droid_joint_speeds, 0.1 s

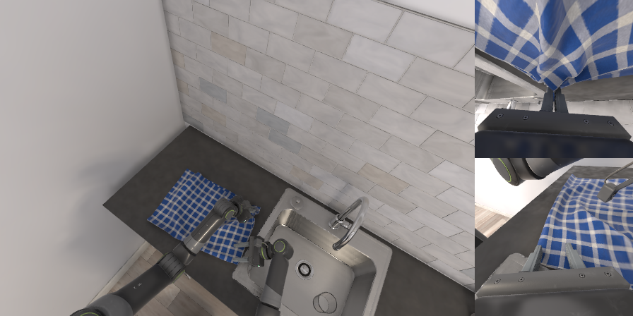R joints 49 -7 48 57 -105 86, 550 66 187, -42 72 -55, 86 50 0, 47. L joints 43 4 68 22 -69 -20, 746 113 204, 60 -35 -72, 50 87 0, 3. Torso joints 760. Camera 313 -25 1267, 49 28 -83, 56 -83 6

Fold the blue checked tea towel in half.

[0.00, -0.01, 0.00, 0.00, 0.03, -0.06, 0.67, 0.00, 0.00, 0.00, 0.00, 0.00, 0.00, 0.96, 0.000]
